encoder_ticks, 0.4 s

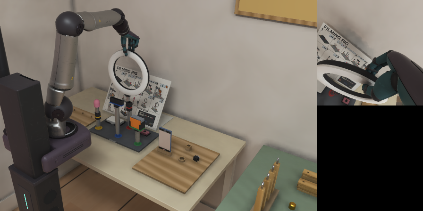R joints 41 13 53 89 -17 47 12, 571 52 1211, -1 1 -100, 100 7 -1, 18, tips 14 28 124, 24 62 125, 7 62 126, -10 43 56, -22 42 51. Torso joints 704. Base. Camera -679 -1016 1781, 72 50 -47, 58 -81 2
2514,2197,2656,3060,1853,2585,2184,18,14,28,124,24,62,125,7,62,126,-10,43,56,-22,42,51,704,0,0,2048

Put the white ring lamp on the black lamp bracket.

2511,2203,2652,3062,1848,2578,2186,4,15,50,116,22,51,121,6,50,121,-11,43,55,-22,42,51,704,0,0,2048
